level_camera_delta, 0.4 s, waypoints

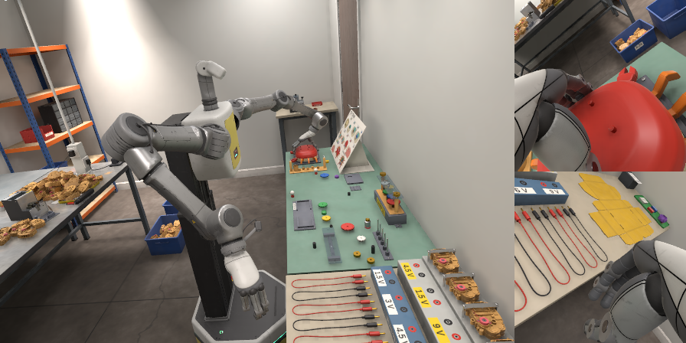R -95 640 645, 0 100 0, 36 0 -93, 22, tips 15 31 134, 26 70 136, 7 70 135, -11 43 71. L 212 758 2056, -1 100 0, 100 1 -7, 104, tips 7 28 125, 26 -123 128, 7 -125 127, -11 -124 125. Base. Camera 807, -6 38 92, 99 15 0

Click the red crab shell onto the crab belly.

R502498502500500500501t500500500i500500500r500501499 L499501500500500500500t498469510i499521506m499512503r500506502 B500500500
